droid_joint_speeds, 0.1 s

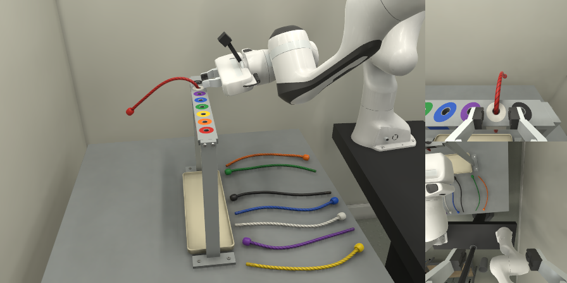R joints 6 -20 4 103 2 97 10, 479 -273 1321, 0 0 -100, 0 -100 0, 80. L joints 28 15 14 109 -112 51 -53, 662 -32 1121, 98 8 -16, 8 -100 0, 32. Camera 650 962 1494, 0 -87 -49, -100 2 -3

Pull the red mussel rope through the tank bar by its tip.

[0.00, 0.00, 0.00, 0.00, 0.00, 0.00, 0.00, 0.00, 0.09, -0.10, 0.04, 0.26, -0.15, 0.23, 0.30, 0.59]
